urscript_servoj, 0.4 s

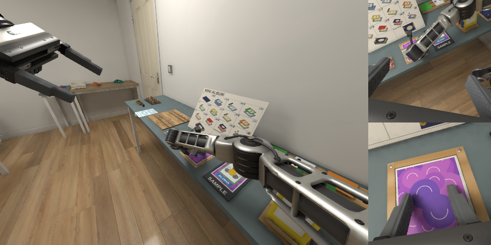R joints 78 0 -98 44 -137 91 111, 625 -151 818, 35 -63 -69, -87 -49 0, 50. L joints 95 53 -48 89 -55 91 -51, 439 178 1204, 13 -78 -61, -95 8 -31, 110. Torso joints 344. Base. Camera 130 -10 1247, 88 -10 -46, -12 -99 0
servoj([1.3564, 0.0016, -1.7018, 0.7655, -2.3977, 1.5965, 1.9349]) # right
rq_move(139) # right
servoj([1.6507, 0.9165, -0.8440, 1.5471, -0.9684, 1.5919, -0.8938]) # left
rq_move(0) # left
set_torso([0.344])
set_base([0.000, 0.000, 0.0000])

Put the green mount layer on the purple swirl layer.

servoj([1.5051, 0.1517, -1.6519, 1.0415, -2.3454, 1.7165, 1.8737]) # right
rq_move(46) # right
servoj([1.6517, 0.9157, -0.8441, 1.5462, -0.9685, 1.5925, -0.8935]) # left
set_base([0.000, 0.000, -0.0002])
